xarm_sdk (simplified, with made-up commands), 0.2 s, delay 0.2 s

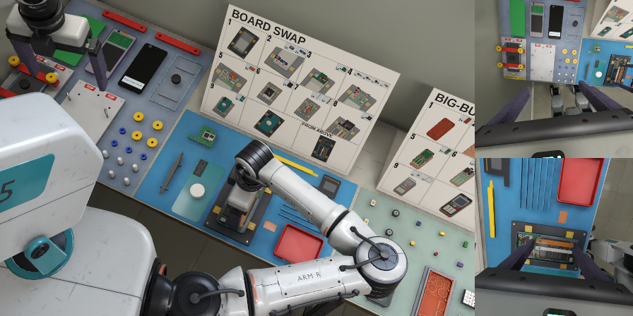R 348 -288 879, 0 0 -100, -97 24 0, 101. L 428 105 1168, 0 0 -100, 0 -100 0, 128. Base. Camera -85 -278 2031, 43 2 -90, 20 -98 7
right.set_servo_cartesian([348.4, -288.3, 879.2, -179.8, -0.1, -103.7])
right.set_gripper_position(668)
left.set_servo_cartesian([427.7, 105.4, 1167.7, 180.0, 0.0, 0.0])
left.set_gripper_position(850)
base.move(0.0, 0.0, 0.0)

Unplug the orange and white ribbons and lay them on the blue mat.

right.set_servo_cartesian([347.4, -287.9, 876.1, -179.9, -0.2, -103.7])
right.set_gripper_position(671)
left.set_servo_cartesian([427.6, 105.2, 1167.5, 180.0, 0.0, 0.0])
base.move(-0.1, 0.0, 0.0)
